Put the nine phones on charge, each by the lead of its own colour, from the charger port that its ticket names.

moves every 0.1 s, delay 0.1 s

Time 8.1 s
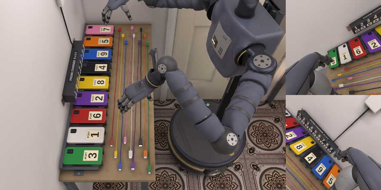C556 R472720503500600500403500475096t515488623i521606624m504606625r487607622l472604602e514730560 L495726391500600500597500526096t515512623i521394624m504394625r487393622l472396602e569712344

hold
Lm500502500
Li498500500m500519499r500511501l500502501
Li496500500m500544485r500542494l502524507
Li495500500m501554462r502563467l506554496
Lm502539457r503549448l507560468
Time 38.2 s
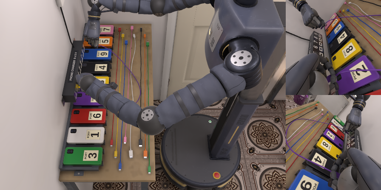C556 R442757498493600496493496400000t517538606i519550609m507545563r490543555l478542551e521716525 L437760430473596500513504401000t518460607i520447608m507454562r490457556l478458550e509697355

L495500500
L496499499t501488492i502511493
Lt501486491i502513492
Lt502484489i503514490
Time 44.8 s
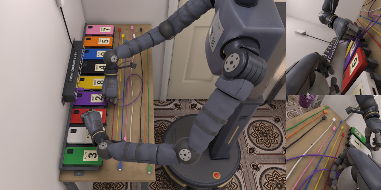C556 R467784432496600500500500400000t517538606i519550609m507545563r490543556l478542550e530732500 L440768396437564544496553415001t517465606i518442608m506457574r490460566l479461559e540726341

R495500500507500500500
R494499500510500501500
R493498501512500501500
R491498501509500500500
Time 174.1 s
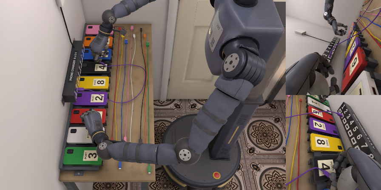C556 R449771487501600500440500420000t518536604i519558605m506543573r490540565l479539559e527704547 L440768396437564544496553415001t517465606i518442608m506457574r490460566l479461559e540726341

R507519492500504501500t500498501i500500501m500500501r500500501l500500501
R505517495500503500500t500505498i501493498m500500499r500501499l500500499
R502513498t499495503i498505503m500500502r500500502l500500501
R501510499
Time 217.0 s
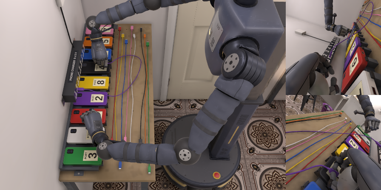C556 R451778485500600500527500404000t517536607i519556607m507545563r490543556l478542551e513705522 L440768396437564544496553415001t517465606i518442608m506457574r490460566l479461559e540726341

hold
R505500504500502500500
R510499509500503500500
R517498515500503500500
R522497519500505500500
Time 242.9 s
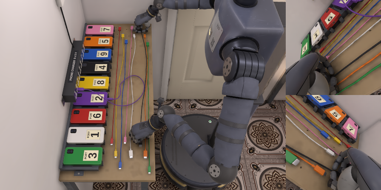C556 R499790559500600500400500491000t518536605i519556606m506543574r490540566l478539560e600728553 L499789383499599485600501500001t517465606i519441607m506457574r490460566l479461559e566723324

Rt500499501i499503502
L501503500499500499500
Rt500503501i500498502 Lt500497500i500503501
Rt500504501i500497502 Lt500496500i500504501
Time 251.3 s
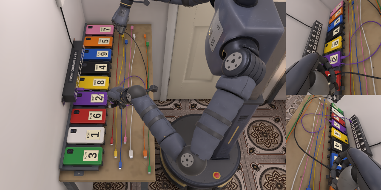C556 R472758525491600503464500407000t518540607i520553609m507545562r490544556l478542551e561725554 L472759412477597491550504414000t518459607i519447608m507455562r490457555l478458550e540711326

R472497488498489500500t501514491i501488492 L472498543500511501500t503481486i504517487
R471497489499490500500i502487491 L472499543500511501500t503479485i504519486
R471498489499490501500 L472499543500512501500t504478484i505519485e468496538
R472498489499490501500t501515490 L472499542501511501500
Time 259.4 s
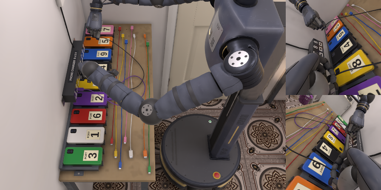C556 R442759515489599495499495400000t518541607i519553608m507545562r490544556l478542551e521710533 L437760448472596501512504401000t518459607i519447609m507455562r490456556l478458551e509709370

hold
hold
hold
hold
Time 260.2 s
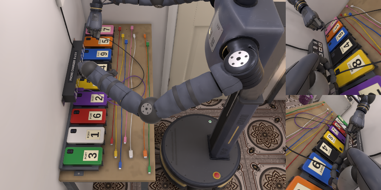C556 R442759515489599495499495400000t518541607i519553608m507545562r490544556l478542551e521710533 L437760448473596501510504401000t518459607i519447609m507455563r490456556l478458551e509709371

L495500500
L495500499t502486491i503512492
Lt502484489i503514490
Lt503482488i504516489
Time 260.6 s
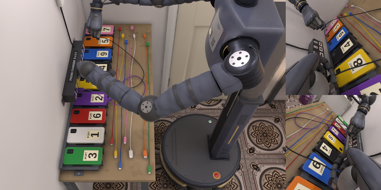C556 R443759515489599495499495400000t518541607i519553608m507545562r490544556l478542551e521710533 L436760448473596502510504401000t518459607i519447608m507455563r490456556l478458551e508708373

Lt503480486i504517487
Lt503479484i504519485
Lt504478484i505520485
L497500500496500501500
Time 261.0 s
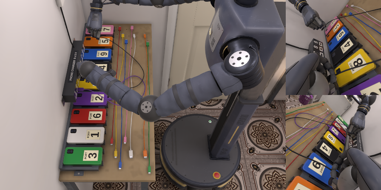C556 R443759515489599495499495400000t518541607i519553608m507545562r490544556l478542551e521710533 L436760448473596502509504401000t518459607i519447608m507455563r490456556l478458551e508708373

L497500500492500501500
L497499501488500502500
L497499500484500503500e490483512
L497500501482501503500
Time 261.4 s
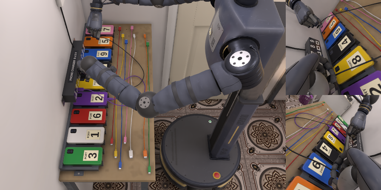C556 R443759515489599495499495400000t518541607i519553608m507545562r490544556l478542551e521710533 L435760448470595489509491401000t518459607i519447608m507455563r490456556l478458551e507706375

L497500500482501503500
L496499500486500503500
L494499499491500502500
L494499498500500501500
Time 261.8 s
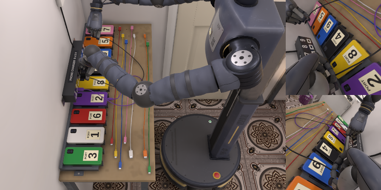C556 R443759515489599495499495400000t518541607i519553608m507545562r490544556l478542551e521710533 L435760448466589468509469405000t518459607i519447608m507455563r490456556l478458551e504700382

L494500497508500501500
L494501496514500500500
L494501496517500500500
L494500497518499501500
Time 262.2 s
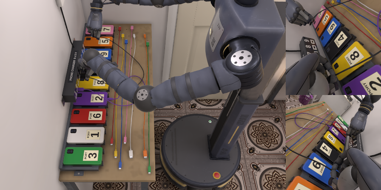C556 R443759515489599495499495400000t518541607i519553608m507545562r490544556l478542551e521710533 L435760448466592481509482402000t518459607i519447608m507455563r490456556l478458551e505702379

L494500497517499501500
L492500497512500500500
L490500497506500500500
L490500498503499501500t503478484
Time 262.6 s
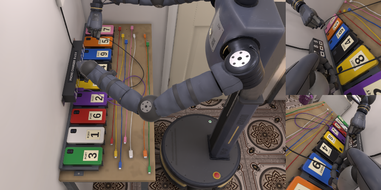C556 R443758515489599495499495400000t518541607i519553608m507545562r490544556l478542551e521710533 L434760448466594500509503400000t518459607i519447608m507455563r490456556l478458551e508707372

L489500497501499501500
hold
hold
L492501497
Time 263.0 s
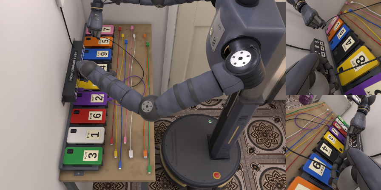C556 R443758515489599495499495400000t518541607i519553608m507545562r490544556l478542551e521710533 L434760448466594501508504400000t518459607i519448608m507455563r490456556l478458551e508708373

L495501497t502484489i503514490m500501503r500501502l501501502
L498501497t500495495i501503496m500502507r500502506
R499501499 L501500497t499504499i499495499m500501508l501503507
R505502495500499499500 L503499498t499505500i499495500l500502504
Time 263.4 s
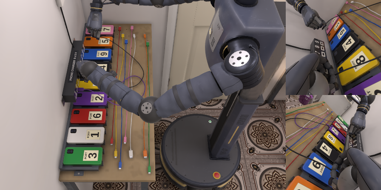C556 R443759515489599495499495400000t518541607i519553608m507545562r490544556l478542551e521710533 L434760448465594501509504401000t518460606i519446607m507457568r490458560l478459553e509708371

R512504490 L505497499t500506501i499495501r500500502
R521507483501500499500 L508492500501501500500t500503501m499500502r500500502l500500502
R529509477501500499500 L510488501502502501500i500500501m499500502e501497488
R534511472501499499500 L511486502504504502500i500501500m500500502r500500502
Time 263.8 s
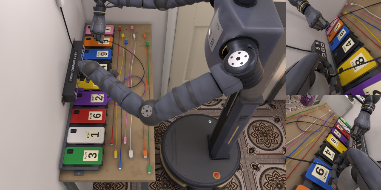C556 R449761509491599496499496400000t518541607i519553608m507545562r490544556l478542551e526715535 L436757448465594502508505400001t517465606i518441608m506456572r490458563l478461558e509708369

R536512471501499498500 L513487505507507504500m500500502l501500501
R536512470 L514490507510509505500r500501501l501500501
R535513470501499498500 L514493509511511505500r500501501
R531516471 L513495509512512506500r500501501
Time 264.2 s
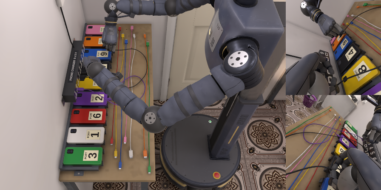C556 R465766497493600498500498400000t518541607i519553608m507545562r490544556l478542551e539726537 L442752451460590517497517402001t517465607i518441608m506457574r490459565l479461559e512710363

R523520472501500499500 L512497509512512506500
R512525474501500498500 L509501509512512506500
R501528478 L506505510512512507500
R494525486500499499500 L503511510512512507500
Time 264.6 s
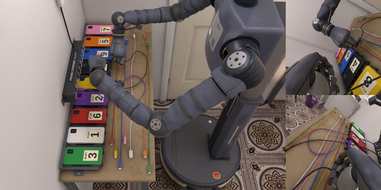C556 R473776485495600500501500400000t518541607i519553608m507545562r490544556l478542551e546733534 L446751456457581540477533409001t517465607i518441608m506457574r490460566l479461559e517717362

R491518493t502512492i503489493 L502514509512512507500
R491510497t501511493i502489493 L502514509512511506500
R494505500i502490493 L502512509511510506500
R497502500 L502509507508508505500
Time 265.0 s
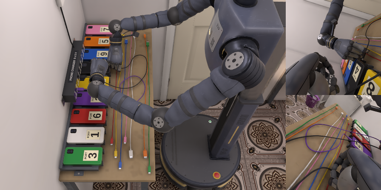C556 R470783482496600499502500400000t518540607i519553609m507545562r490544556l478542551e543734529 L447756460459568561458546422001t517465607i518441608m506457574r490460566l479461559e520724371

L501506504505506503500
Rt501512493i501489493 L500503502502503502500
Rt501512492 L500500501
Rt501513492
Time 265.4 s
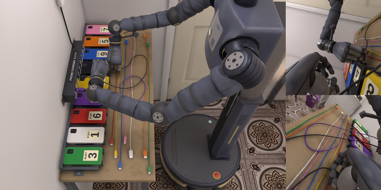C556 R469784482495600499502500400000t518541607i519553608m507545562r490544556l478542551e542733528 L448758463461561569451549428001t517465607i518441608m506457574r490460566l479461559e520725378

Ri503488492
Rt502514491
R500500501497500500500i503487492
R499499501494500500500i503487491
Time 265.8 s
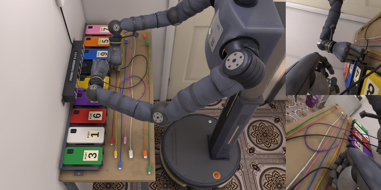C556 R469783482495600499502499400000t518541607i519553608m507545562r490544556l478542551e542733528 L448758462461562568451549428001t517465607i518441608m506457574r490460566l479461559e520725378

R499499501490500500500t502515490i503486491
R498500500487500500500
R497500500487500500500
R497500500490500500500
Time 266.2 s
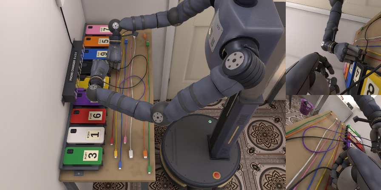C556 R468783481495598483502483401000t518541607i519553608m507545562r490544556l478542551e543734528 L448758462461562568451549428001t517465607i518441608m506457574r490460566l479461559e520725378

R496500500494500500500
R495500500
R496499500t501511493i502490493
R495499500t502513491i503488492
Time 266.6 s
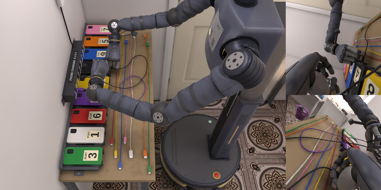C556 R467783481496597475502475403000t518541607i519553608m507545562r490544556l478542551e542734526 L448758462461562568451549428001t517465607i518441608m506457574r490460566l479461559e520725378

Rt502515490i503486490
Rt502517488i503484489
Rt503519486i504483487
Rt503521485i504481486
Rt503522484i504480485
R496499500504500500500
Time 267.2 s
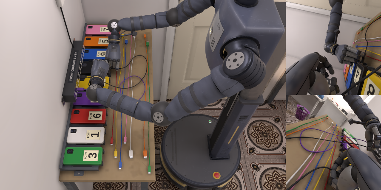C556 R467783481496597475502475403000t518541607i519553608m507545562r490544556l478542551e541734526 L448758462461562568451549428001t517465607i518441608m506457574r490460566l479461559e520725378

R495499500508501501500
R495499499511501501500
R495499498514500500500
R495499498516500500500
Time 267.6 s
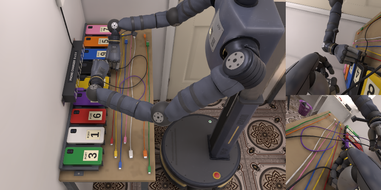C556 R467783482495599485501485401000t518541607i519553608m507545562r490544556l478542551e541733527 L448758462461562568451549428001t517465607i518441608m506457574r490460566l479461559e520725378

R495499499516500501500
R495499499516500501500
R495499499516500500500
R495499499516500500500
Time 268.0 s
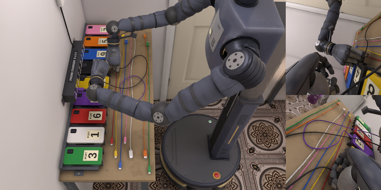C556 R467784482495600508502509400000t518541607i519553608m507545562r490544556l478542551e539732527 L448758462461562568451549428001t517465607i518441608m506457574r490460566l479461559e520725378

R494499499516501501500
R494499499513500501500
R495499499509500501500
R495499500505500500500
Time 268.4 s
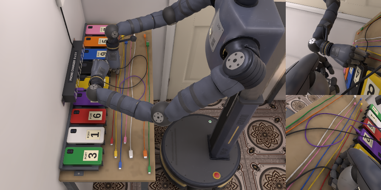C556 R467783482495595530502530405000t518541607i519553608m507545562r490544556l478542551e535730525 L448758462461562568451549428001t517465607i518441608m506457574r490460566l479461559e520725378

hold
hold
R493500500
R492500500
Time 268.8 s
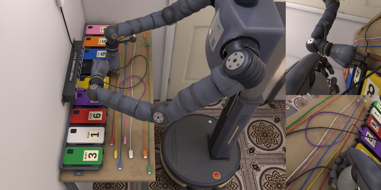C556 R467783482496594534502534406000t518541607i519553608m507545562r490544556l478542551e534730524 L448758462461562568451549428001t517465607i518441608m506457574r490460566l479461559e520725378

R490500500
R487500501
R486499501
R485498501t503521485i504481486
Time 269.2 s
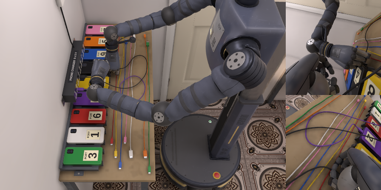C556 R467784482496594534503534406000t518541607i519553608m507545562r490544556l478542551e533729523 L449757462461562568451548428001t517465607i518441608m506457574r490460566l479461559e520725378

Rt502519487i503484488m500500501r500499500
Rt502516490i503486491r500499501l500499501
Rt501513492i502489493m500499502 L496503500
Rt500510494i501492495m500499503r500499502l501499502
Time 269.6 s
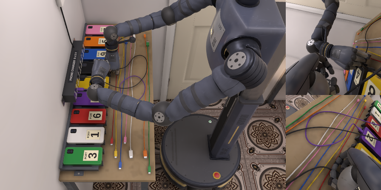C556 R467784482496594534503534406000t518540607i519553608m507545563r490543556l478542551e533729523 L449757463461562568450548428001t517465607i518441608m506457574r490460566l479461559e520725378

Rt500507496i501495497m500499503r500499503l501499502
R487498501t500506497i501496498m500500504r500499503l501499503
R490499501m500500504r500499503l500499503
R493498502
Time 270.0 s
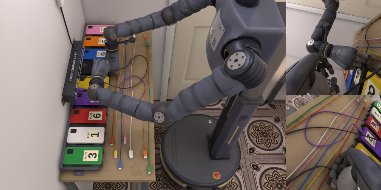C556 R466784482496594534503534406000t520540607i519553608m507544567r490542559l479540554e533729523 L449757462461562568451548428001t517465607i518441608m506457574r490460566l479461559e520725378

R497498502m500500502r500499502
R500498502
R502499501l501500501
R504500501t499507496i501494497
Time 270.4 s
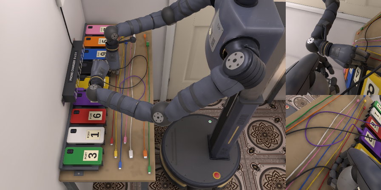C556 R467783482495594534502534406000t520540607i519553608m507544570r490540562l478540556e534730524 L448758462461562568451549428001t517465607i518441608m506457574r490460566l479461559e520725377

R504500500
R503499500t499508495i501493496m500500499r500501499l500500499
hold
Rt499509494i501492495
